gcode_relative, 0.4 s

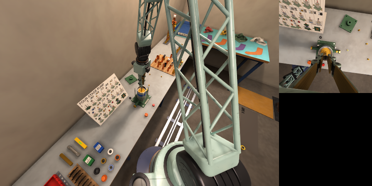R 652 165 1062, 0 0 -100, 82 -58 0, 18. Base. Head -2 55. Camera 53 207 1761, 58 -2 -82, -4 -100 0

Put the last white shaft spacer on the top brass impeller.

G91 G1 X0.1 Y-0.5 Z-36.0 A0.0 B0.0 C0.0 S12.7
